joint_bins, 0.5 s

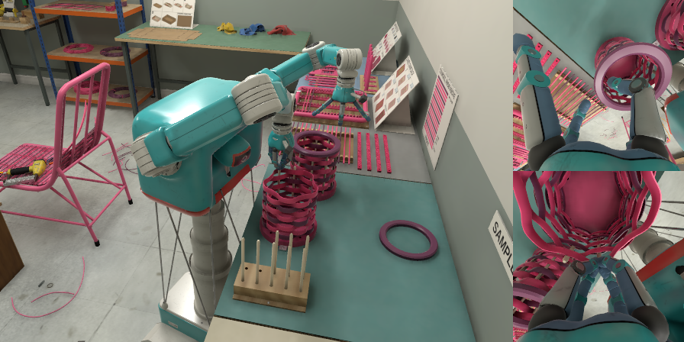R joints 129 17 -90 107 -60 63 112, 246 77 202, 1 0 -100, -100 10 -1, 0, tips 0 -5 124, 6 0 124, 0 9 123, -7 0 124. L joints 76 90 -47 122 -68 102 -20, 352 348 281, 1 -1 -100, 28 -96 1, 39, tips 0 26 123, 95 0 110, 0 -26 123, -95 0 109. Torso joints 416. Base. Camera 680 -919 880, -39 74 -54, 88 47 2

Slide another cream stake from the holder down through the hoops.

122 192 123 163 131 140 100 41 128 118 128 137 128 128 128 135 127 120 128 128 128 128 128 128 128 128 128 80 128 128 128 128 128 128 128 128 128 128 128 128 129 128 128 128
